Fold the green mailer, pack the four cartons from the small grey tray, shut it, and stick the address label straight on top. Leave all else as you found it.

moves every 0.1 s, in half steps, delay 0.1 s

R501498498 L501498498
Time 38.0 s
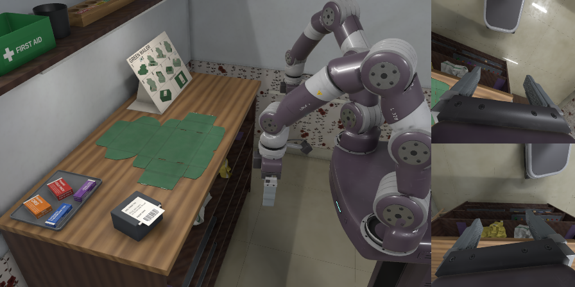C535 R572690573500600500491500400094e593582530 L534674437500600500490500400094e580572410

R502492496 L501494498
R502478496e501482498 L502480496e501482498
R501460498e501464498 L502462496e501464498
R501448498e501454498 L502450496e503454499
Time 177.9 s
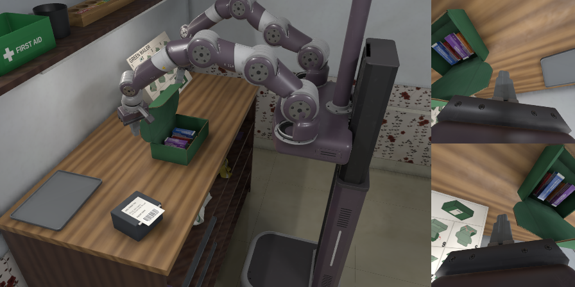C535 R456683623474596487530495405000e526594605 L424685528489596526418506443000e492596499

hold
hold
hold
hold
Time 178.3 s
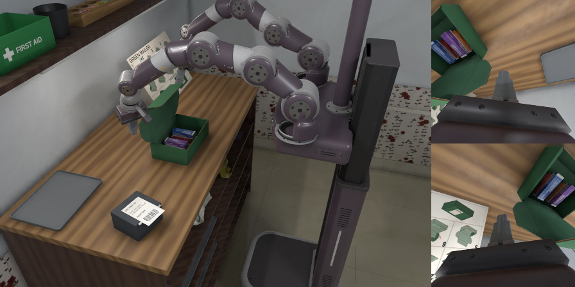C535 R456683623474596487530495405000e526594605 L424685528487596527417505444000e491598499

hold
hold
L502498501
hold
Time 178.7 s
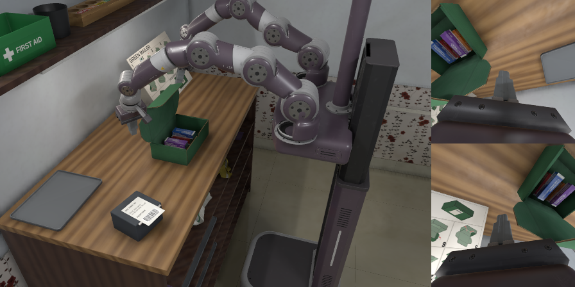C535 R456683623474596487530495405000e526594605 L423685529487596527417505444000e491598499

L502498501
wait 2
R498498487 L507498517
R497496476 L513498532
R507496470 L525498529500502500500
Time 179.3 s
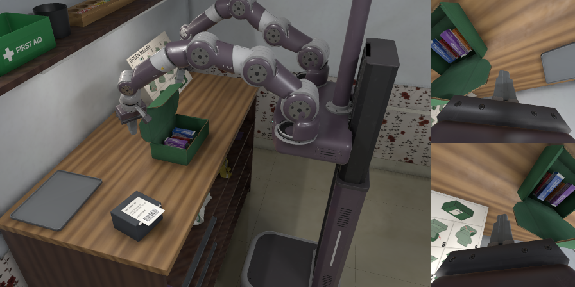C535 R456683622474596487530495405000e526594605 L423685530487596527417505444000e491598500

R520498470500502500500 L534498516500500500500
R533496468496514498500 L545496506502488496500
R540498463493526496500 L555498502504474493500
R541498452488532496500 L561498512506468489500
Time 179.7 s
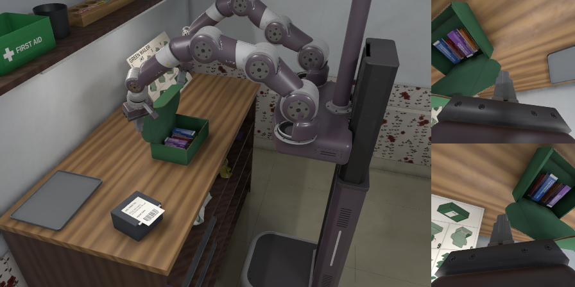C535 R459683617474596488526495404000e527589602 L429685534487596526419505441000e495594502

R537498447488534496500 L562500519507464488500
R526500446488538496500 L557500526507462488500
R518500444488540493500 L550502533507460488500
R508500438488540493500 L543500543507460488500
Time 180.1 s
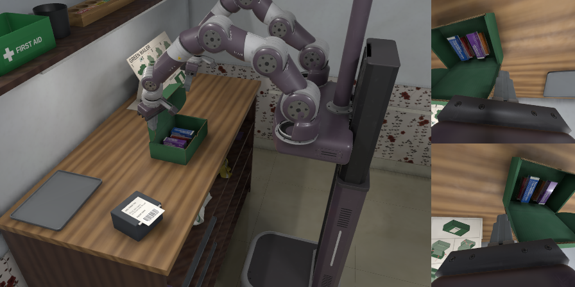C535 R466683607474596488501488401000e530582597 L441685537487596526437512423000e501587504

R502500445489536494500 L535500541506464489500
R506498489490528497500 L511498506504474493500
R512498541494518499500 L484498462503482495500
R506498574495514497500 L460498438503486495500
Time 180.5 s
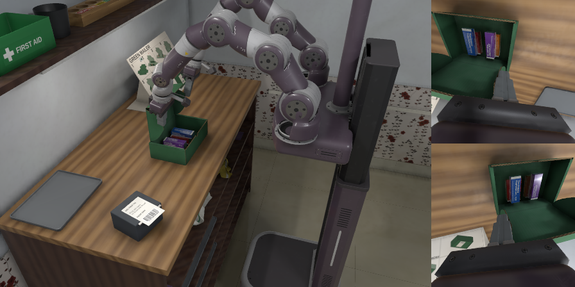C535 R467684598474596488476481405000e530580592 L447685543487596526459519410000e504584507

R498500576496512498500 L450498440502488496500
R498500551498508499500 L464498461501492498500
R501498519
hold
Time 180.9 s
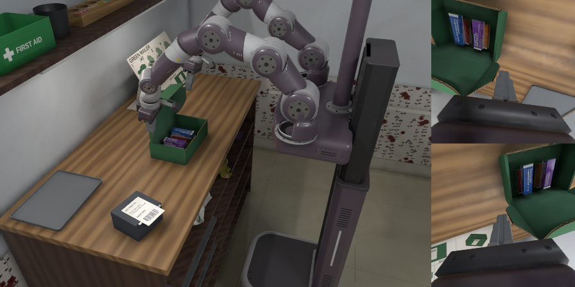C535 R467684612474596487467478408000e531583600 L439685532488596526468521408000e499587501

R503496499
L503498499
hold
hold
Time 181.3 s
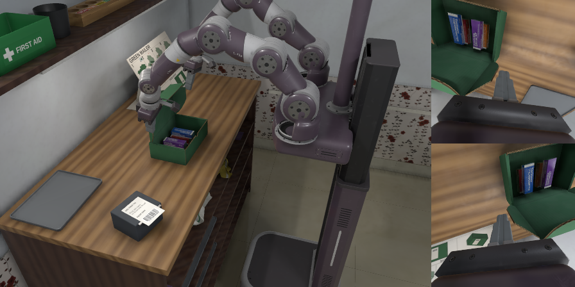C535 R468683612474596487467479408000e531583600 L439685532487596526468521408000e499587501

hold
hold
hold
hold
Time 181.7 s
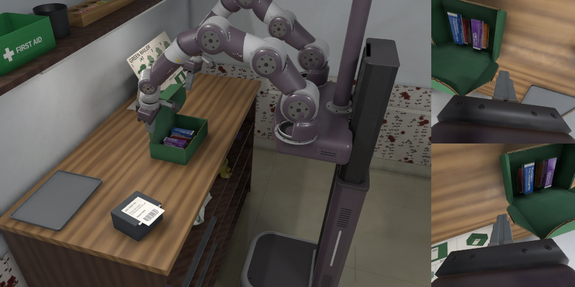C535 R467683612474596487467479408000e531583600 L439685532488596526468521408000e499587501

hold
hold
R468488505 L473488517
R438480506 L449478536
R439484483 L461484552
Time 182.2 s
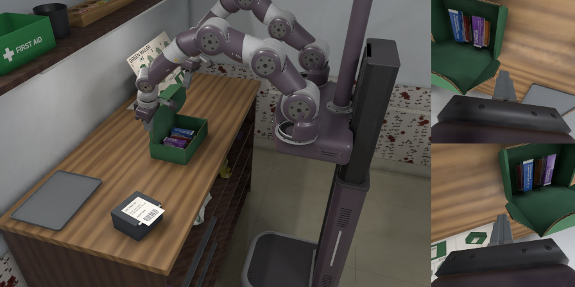C535 R463682613474596487467479408000e530584600 L435683534487596526468521408000e498588502

R462494457 L496494559
R485496447 L521496550
R500494453 L530494537
R505496462 L526496527
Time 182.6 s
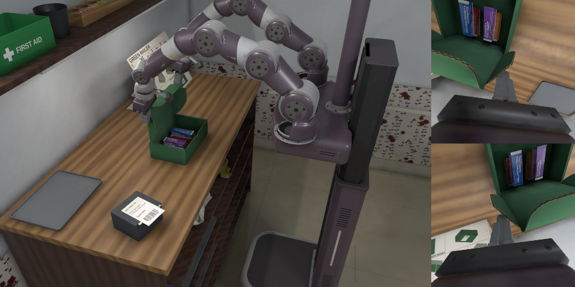C535 R456681605474596487467479408000e526588596 L434683545488596526468521407000e497592508

R503498472 L521498520
R517502477498500499500 L528502508501500498500
R535506478497500496500 L541506495500500496500
R553512474496498495500 L557512487501500494500
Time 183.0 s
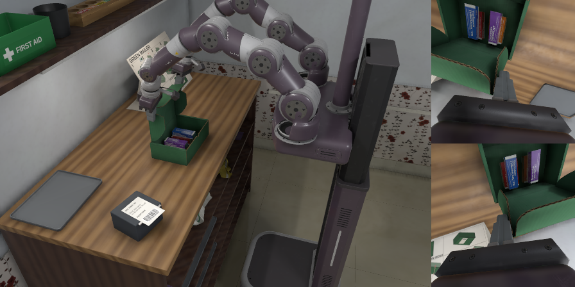C535 R458681601474596488466480408000e527586593 L439683547487596525469520407000e500590510

R560522473497498494500 L563522484499502493500
R560534473495498493500 L563534484498502490500
R557542474496498491500 L560544484498502490500
R553552476494498490500 L557556487498502490500
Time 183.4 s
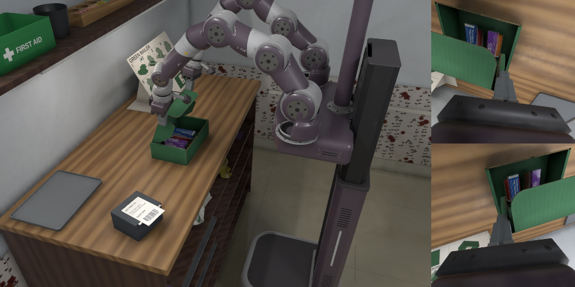C535 R470685596477596487466479408000e529581592 L450686543490597524470520407000e503585508

R545560479494498490500 L548564491497502489500
R537562481496498491500 L542566493497502489500
R534564482495498493500 L539566496498502490500
R527562483497498494500 L533562497500500491500
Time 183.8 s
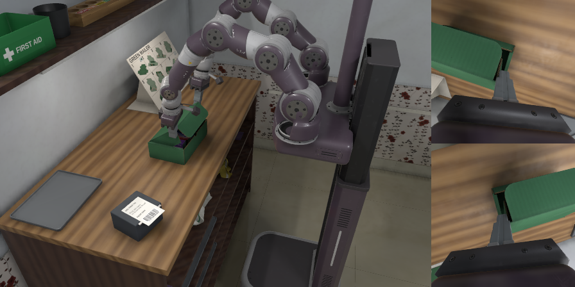C535 R478697594483597485465480408000e528584592 L459699540496597522470520407000e503588509

R522556489497500494500 L522554496499500493500
R517534507 L506530485
R517516523 L496510473
R512502520 L496498478
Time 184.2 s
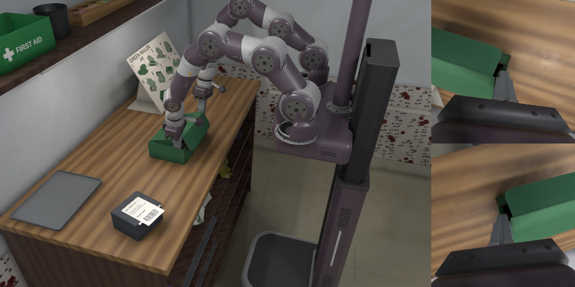C535 R482706594486598484464479409000e524590593 L461708537499598522471521407000e500595509

L501498489
hold
hold
hold
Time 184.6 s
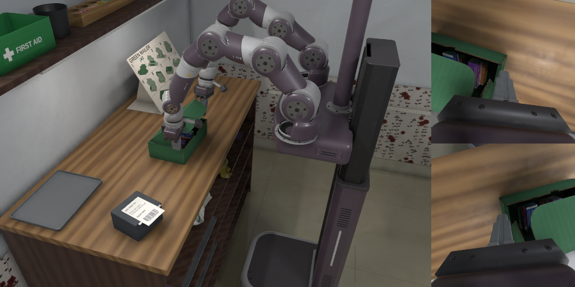C535 R483706596486598483465479409000e525590595 L461708535499598522471521407000e499595508

R502498501
hold
R502498501
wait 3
R502456522502498501500 L461482509504506502500
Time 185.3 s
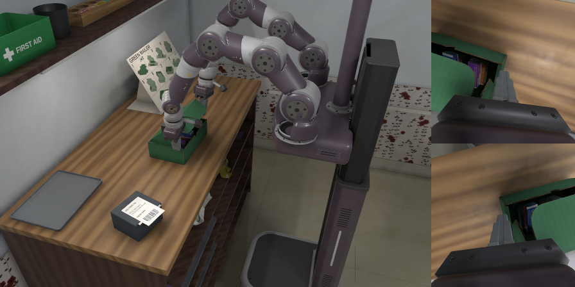C535 R483706596486598483465479409000e525590596 L461708535499598522471521407000e499595508

R502412539506492501500 L424468523507512504500
R500398525517470502500 L416484544507512504500
R501412498529446502500 L430508556508506502500
R496420478536434501500 L459514539
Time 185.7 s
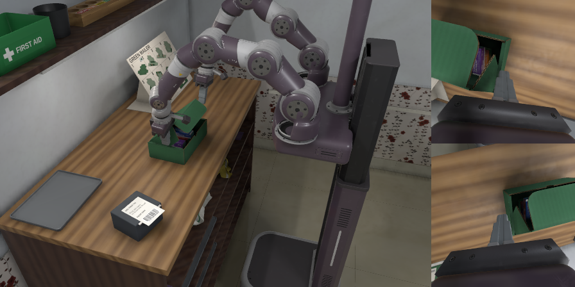C535 R483693601486598487473484405000e531581595 L449704540499597525465523409000e495599508

R494428465536430501500
R491444457529426502500
R490462451520424501540
R487480448514424499540
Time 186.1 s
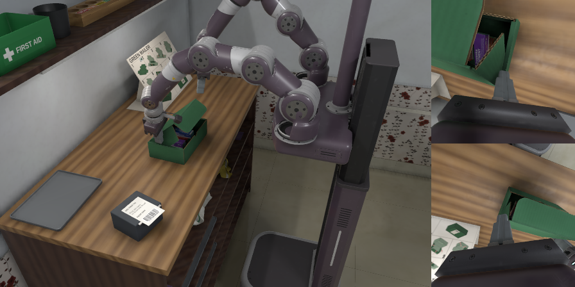C535 R482678595486599504523507403000e537572584 L444706545499596528464526410000e493605510

R483494443513424498540 L501502503
R478506431511426497540 L499512502
R472518421510430498540 L502524501
R466538410510432498540 L503528499
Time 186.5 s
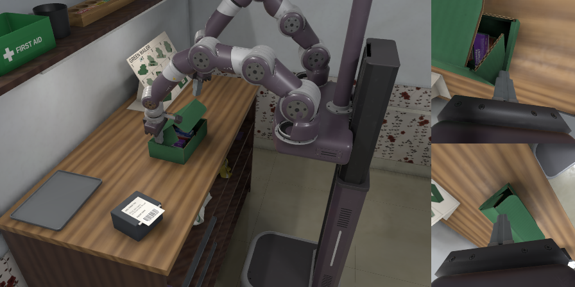C535 R478677583485599506570515430005e536572577 L443707545499596528464525410000e493605510

R466554407508440498540 L503522499
R479562437505462498540 L503516499
R496562473502486501520
R507550495
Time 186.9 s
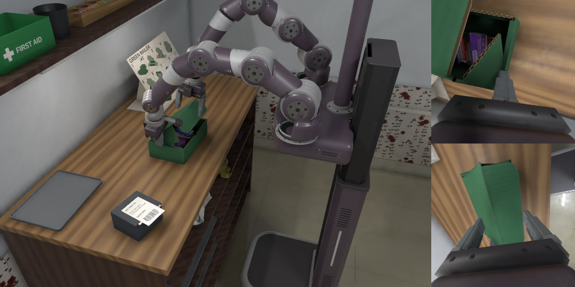C535 R472687566484599507592517465085e528581568 L443710545499596528464526410000e492608510

R510534498
R510528498
R504528500498500499476
R491518504501500503500
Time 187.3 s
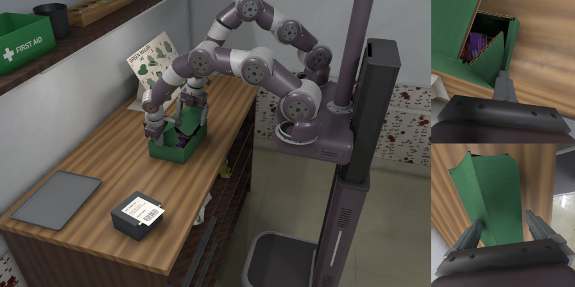C535 R473695565483598506592518466094e525585566 L443710545499596528464526410000e492608510

R480506508502500508464
R477500508503500511500
R480498508505500512488
R483498507505500512500
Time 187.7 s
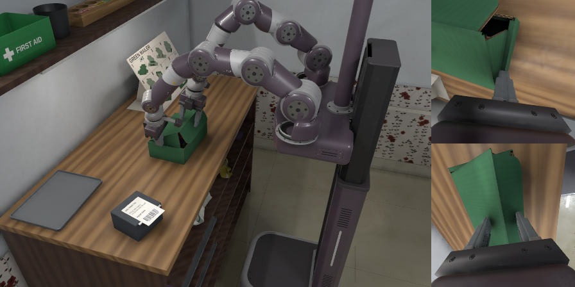C535 R470698566479598508592522467055e524587567 L443710545499596528464526410000e492608510

R486502504502500510500
R495510502500500504500
R504518497500500500500
R509524496498500495500
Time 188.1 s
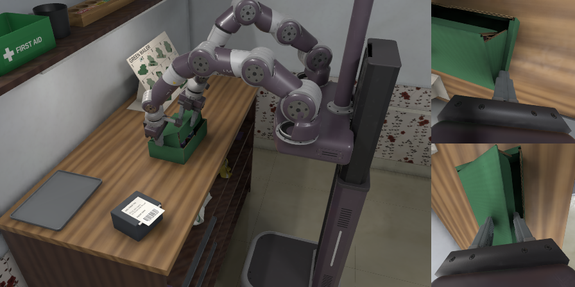C535 R468698567473596509590528467043e524588566 L443710545499596528464526410000e492608510

R511526497498500492522
R508526498496500491500
R508526498496500491515 L503512499
R508526498497500489500 L503498499
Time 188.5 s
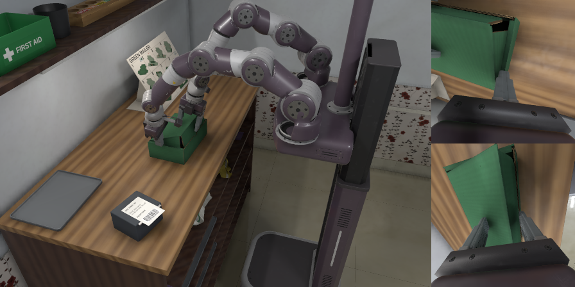C535 R470703566478597508591524466066e522591566 L443710545499596528464526410000e492608510

R506526497498500492500 L504480493497500501500
R508526498498500495500 L511450467493500501500
R510522498 L518428441490500502500
R510516498 L516448452491500500500
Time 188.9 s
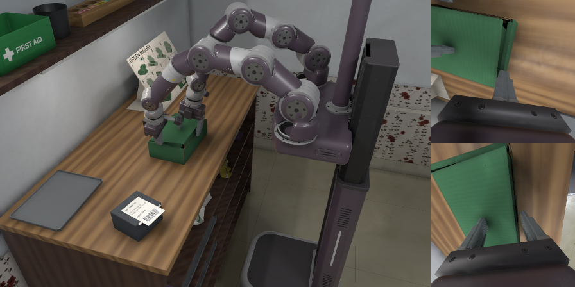C535 R470709565483598506592518466072e520595566 L444706543499597526464524410000e493603509

R507512499 L509478480496500500500
hold
R502506501
hold
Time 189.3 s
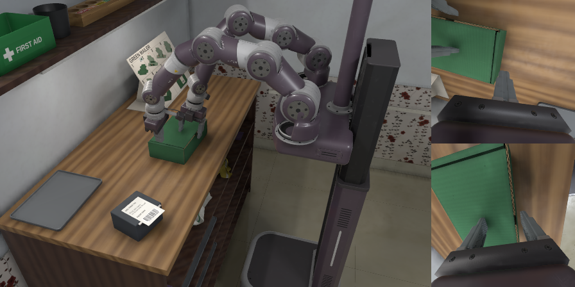C535 R471711565483598506592518466072e519596566 L446699536499597523464521409000e495597506

hold
hold
R500458518496514498508 L477506458493504512534
R496420537493530496460 L449512416490510524500
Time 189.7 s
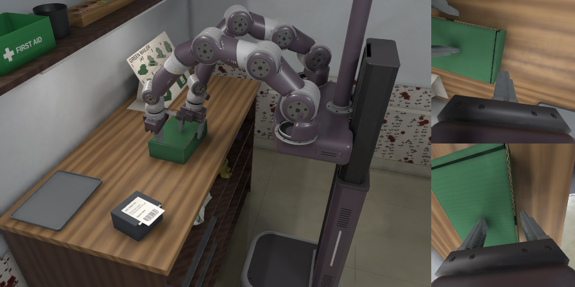C535 R471711565484598506592518465072e519597566 L445699536498597522464520409000e495597506

R495418547491546495460 L442514397487514529500
R498442551491556495460 L444512393484514530500
R500466555493562496460 L447508390481514531500
R500478556492566498500 L450506390480516530500
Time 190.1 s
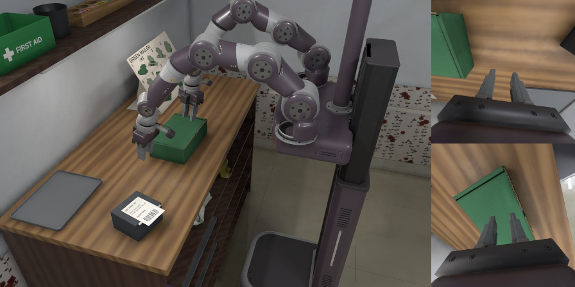C535 R470696575488599505575512435016e523588573 L432702514480597514453503412034e493598498

R501486557492568498500 L455502388477518531500
R503488558491568500500 L457500384477518531500
R505492559490566502500 L463496385475518530500
R505494564487566502500 L467494383473520529500
